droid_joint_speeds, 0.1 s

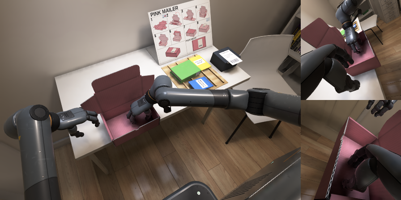R joints 41 22 -55 88 57 -57 -18, 537 79 799, 0 -1 -100, 26 97 0, 43, tips 17 18 124, 26 77 124, 6 78 124, -13 40 67. L joints 18 47 -1 96 90 -89 -58, 539 301 912, 2 -13 -99, -24 96 -13, 47, tips 17 -16 123, 27 -80 124, 6 -78 125, -13 -40 66. Torso joints 658. Base. Camera 167 225 1501, 52 -28 -81, -48 -88 0

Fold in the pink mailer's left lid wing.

[0.00, 0.00, 0.00, 0.01, -0.01, 0.00, 0.01, 0.54, 0.000, -0.011, 0.004, 0.000, 0.000, 0.000, 0.000, 0.000, 0.000, 0.000, 0.000, 0.000, 0.08, -0.07, 0.33, -0.55, 0.12, 0.23, -0.16, 0.52, 0.000, 0.000, 0.000, 0.000, 0.000, 0.000, 0.000, 0.000, 0.000, 0.000, 0.000, 0.000, 0.000, 0.000, 0.000, 0.00]
